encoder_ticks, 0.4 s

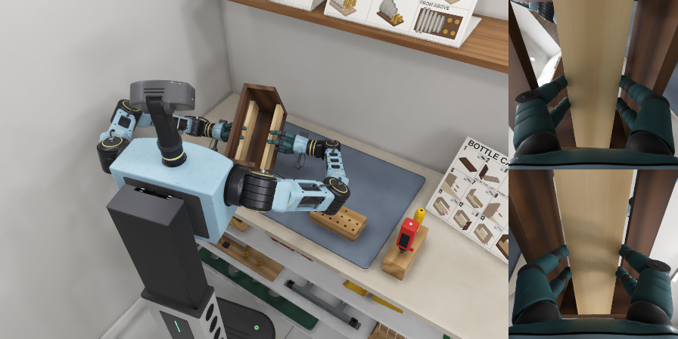R joints 46 40 -59 65 -25 73 45, 522 -102 182, -4 100 0, -51 -2 86, 62, tips 19 -38 130, 19 40 131, -19 40 131, -19 -38 131. L joints 80 35 -121 74 32 60 13, 516 16 181, 2 -100 3, 51 -2 -86, 62, tips 19 39 130, 19 -40 131, -19 -40 131, -19 39 131. Torso joints 784. Base. Camera -637 -592 1291, 63 32 -71, 38 -92 -8
2573,2508,1380,2793,1760,2882,2565,62,19,-38,130,19,40,131,-19,40,131,-19,-38,131,2964,2444,671,2886,2412,2726,2196,62,19,39,130,19,-40,131,-19,-40,131,-19,39,131,784,0,0,2048

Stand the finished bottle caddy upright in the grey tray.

2559,2463,1325,2709,1797,2881,2754,48,19,1,116,19,-17,104,-19,-16,105,-19,17,105,2895,2370,632,2739,2443,2821,2442,48,19,0,119,18,17,102,-20,16,103,-20,-17,105,785,0,0,2048
